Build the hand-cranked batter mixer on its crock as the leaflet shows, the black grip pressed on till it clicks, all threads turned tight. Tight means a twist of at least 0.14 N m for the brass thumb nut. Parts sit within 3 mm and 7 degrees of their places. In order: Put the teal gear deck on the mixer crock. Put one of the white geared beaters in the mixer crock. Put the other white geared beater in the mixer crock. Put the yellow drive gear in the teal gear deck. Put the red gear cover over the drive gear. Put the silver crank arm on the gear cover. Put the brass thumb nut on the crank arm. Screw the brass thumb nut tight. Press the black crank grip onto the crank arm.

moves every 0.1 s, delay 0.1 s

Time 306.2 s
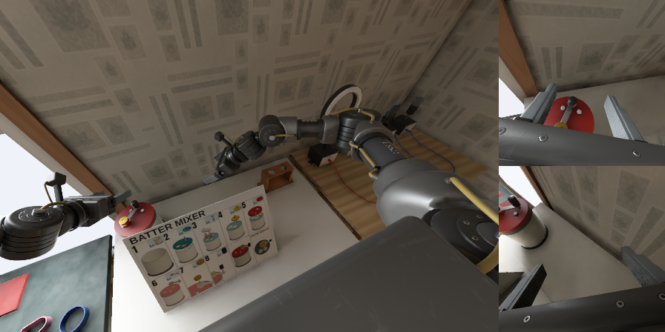C548 R463630362429569514519500598110e574573350 L398613323496560580600499506070e349555231

L500498500
hold
hold
hold
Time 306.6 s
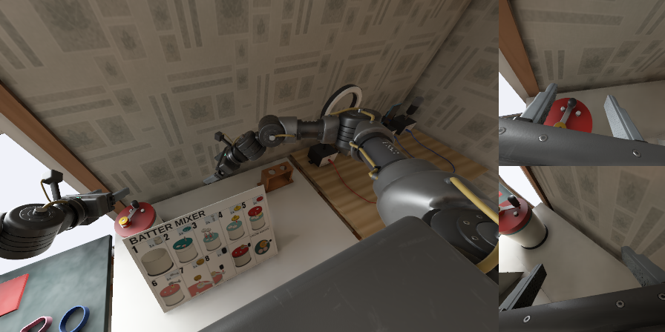C548 R463630362429569514519500598110e574573350 L398612323494560580600499508070e350552233

hold
hold
hold
hold
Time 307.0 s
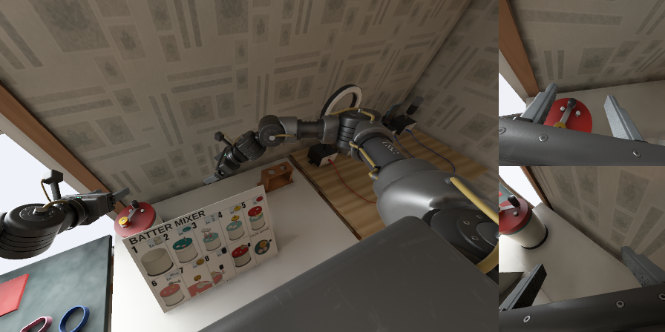C548 R463630362429569514519500598110e574573350 L398612323494560580600500508070e350552233

hold
hold
hold
hold
